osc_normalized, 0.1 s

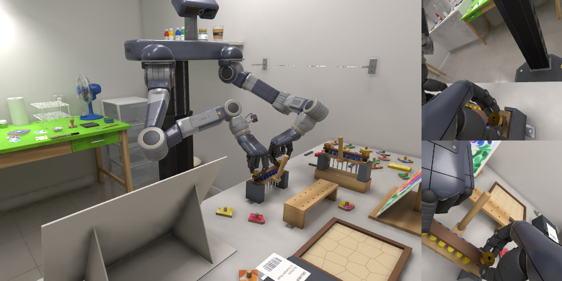R 470 -79 112, 0 0 -100, 100 -2 0, 19, tips 17 28 124, 26 63 126, 6 62 125, -10 43 56, -22 42 51. L 472 69 112, 0 0 -100, 78 63 0, 20, tips 15 -27 124, 24 -62 126, 6 -63 126, -10 -43 56, -22 -41 51. Base. Camera 1007 -827 509, -69 66 -29, 70 72 -1

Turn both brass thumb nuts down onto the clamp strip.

[-0.002, -0.001, -0.001, 0.004, -0.002, 0.324, 0.47, 0.003, -0.010, 0.000, 0.001, 0.012, 0.000, 0.000, 0.013, 0.000, 0.000, 0.000, 0.000, 0.000, 0.000, 0.000, 0.000, 0.000, 0.000, 0.004, 0.001, 0.321, 0.47, -0.001, 0.009, 0.000, 0.001, -0.012, 0.000, 0.000, -0.009, 0.000, 0.000, 0.000, 0.000, 0.000, 0.000, 0.000, 0.000, 0.000, 0.000]
